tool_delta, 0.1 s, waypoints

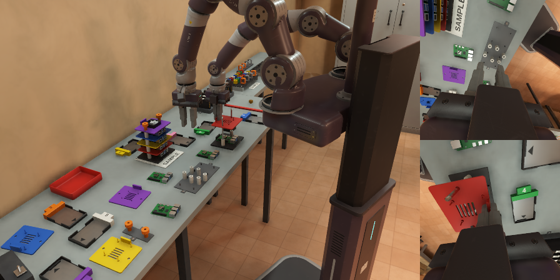R 12 639 1412, -1 100 0, -89 0 46, 5. L -95 538 1145, 0 100 0, 95 0 -32, 26. Base. Camera 1604, -2 47 88, 100 4 0

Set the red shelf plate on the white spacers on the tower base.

R500500556500499501496 L500500500 B500500500
